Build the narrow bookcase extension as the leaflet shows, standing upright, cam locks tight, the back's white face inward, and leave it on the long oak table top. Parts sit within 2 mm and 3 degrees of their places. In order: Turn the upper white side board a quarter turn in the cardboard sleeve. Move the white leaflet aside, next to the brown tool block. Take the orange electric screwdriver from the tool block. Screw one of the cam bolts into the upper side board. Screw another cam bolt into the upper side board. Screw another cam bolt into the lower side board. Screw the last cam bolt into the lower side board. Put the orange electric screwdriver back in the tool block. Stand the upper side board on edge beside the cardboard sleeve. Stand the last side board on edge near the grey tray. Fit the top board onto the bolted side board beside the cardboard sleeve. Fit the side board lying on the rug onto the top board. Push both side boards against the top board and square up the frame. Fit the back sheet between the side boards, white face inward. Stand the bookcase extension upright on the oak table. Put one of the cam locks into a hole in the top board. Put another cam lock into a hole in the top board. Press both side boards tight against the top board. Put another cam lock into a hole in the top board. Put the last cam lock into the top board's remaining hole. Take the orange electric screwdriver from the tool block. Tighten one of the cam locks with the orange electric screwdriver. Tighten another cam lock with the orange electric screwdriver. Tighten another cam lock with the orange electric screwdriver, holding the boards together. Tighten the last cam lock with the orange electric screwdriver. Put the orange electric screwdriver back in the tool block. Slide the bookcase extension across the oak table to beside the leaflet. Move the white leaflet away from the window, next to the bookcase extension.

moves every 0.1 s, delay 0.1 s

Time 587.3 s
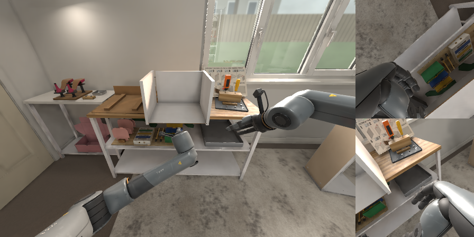C530 R563578363433564538569535563064t516507624i527587625m506587624r484587621e622531252 L503608393505500600504400500029t517476623i526430624m506430624r485430621e440606294 E501530

R499507489489498514500 L490491508507504500500
R499507489489497514500t501494500i501505500m500506500r499506500 L484486514511506500500t500508500i501493500m500493500r499493500
R499507488489497514500 L480481517514508500500t500504500i500496500m500496500r500496500
R499507488489498514500t500495500i501506500m500506500r499506500 L477479519515509500500t500509500i501492500m500491500r499492500e474497495
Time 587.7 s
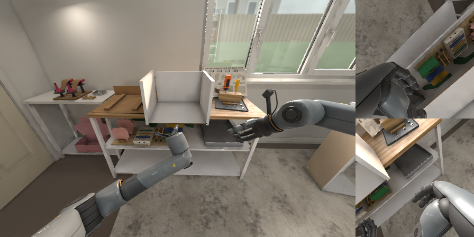C530 R562580357419553526557559557075t516501624i528592625m506592624r483592621e624534250 L499603395510490599503401490042t517483623i526424624m506424624r485423621e433606292 E501530

R498507488489498514500t500496500 L476477518516510501500t500503500i500498500m500497500r500498500e474496494
R499508489489498515500t500494500i501506500m500505500r500505500 L477478515516511502500t500507500i501493500m500493500r499493500
R499508489489498515500m500504500 L478478510514513503500t500502500i500498500m500498500r500498500
R499507488490498514500t500495499i500504500m500505500r500505500 L480479505513514504500t500507500i501493500m500493500r499493500
